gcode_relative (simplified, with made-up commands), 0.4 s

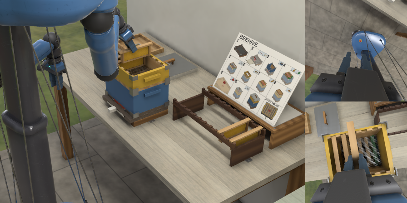R 558 73 347, 45 -12 -88, -26 -97 0, 19. L 215 228 238, 1 1 -100, 0 -100 -1, 32. Base. Camera -948 -1329 1381, 64 54 -54, 65 -76 1

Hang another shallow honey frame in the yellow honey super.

T1 G91 G1 X-0.5 Y-0.9 Z-16.4 A0.0 B0.0 C0.0 S0.0
